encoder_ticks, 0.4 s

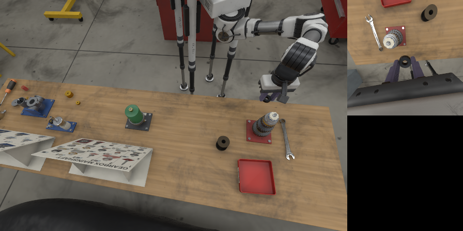R joints -43 111 66 93 66 111 -39, 704 -65 1077, 0 -1 -100, -33 -94 1, 31. Torso joints 539. Base. Camera 943 -468 1715, -43 5 -90, 32 94 -10
1558,3309,2804,3105,2801,3306,1602,31,539,0,0,2048

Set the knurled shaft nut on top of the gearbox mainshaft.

1586,3318,2833,2980,2847,3324,1699,1,539,0,0,2048
